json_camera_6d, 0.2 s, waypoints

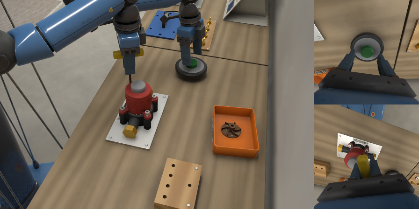R -79 -106 900, -2 72 69, -21 -68 70, 22. L 119 -165 1092, 12 77 63, 55 -57 60, 66. Base. Camera 711, 2 -72 -70
{"right": {"position": [-0.079, -0.106, 0.900], "rotation": [-0.978, 0.132, -0.163, -0.209, -0.683, 0.700], "gripper": 0.022}, "left": {"position": [0.119, -0.165, 1.092], "rotation": [-0.825, -0.275, 0.493, 0.553, -0.574, 0.605], "gripper": 0.066}, "base": [0.000, 0.000, 0.000]}

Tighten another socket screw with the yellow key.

{"right": {"position": [-0.078, -0.105, 0.899], "rotation": [-0.470, 0.605, -0.642, -0.882, -0.338, 0.328], "gripper": 0.000}, "left": {"position": [0.119, -0.165, 1.091], "rotation": [-0.826, -0.275, 0.491, 0.552, -0.573, 0.607], "gripper": 0.066}, "base": [0.000, 0.001, 0.000]}
